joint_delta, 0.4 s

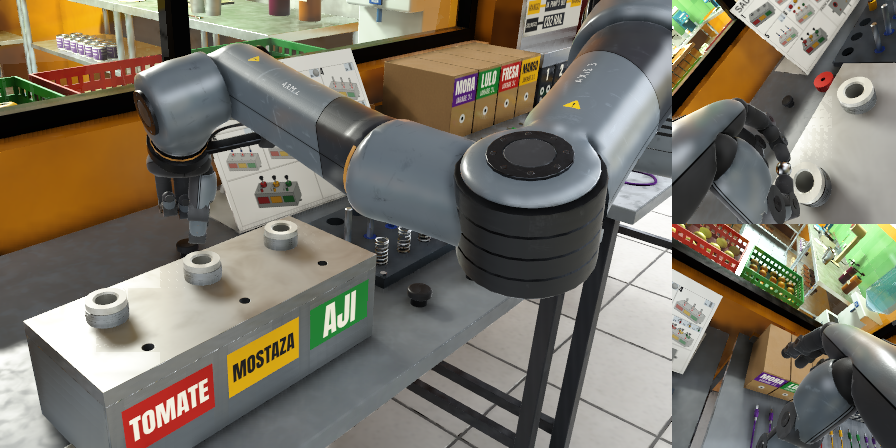R joints 12 79 31 132 74 -113 57, 431 -396 466, -1 0 -100, 90 -43 -1, 96, tips 17 -13 122, 29 106 123, 6 107 125, -18 107 121. L joints -12 73 10 116 88 -60 -22, 486 403 178, 0 0 -100, -79 61 0, 4, tips 17 -30 108, 25 -58 109, 6 -44 71, -13 -40 64. Torso joints 690. Base. Camera -67 907 543, 51 -74 -43, -82 -58 3

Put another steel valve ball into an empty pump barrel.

Rr500500500 L502482464488475524485498t501499500i500501499m500500500r500500500 B500500500
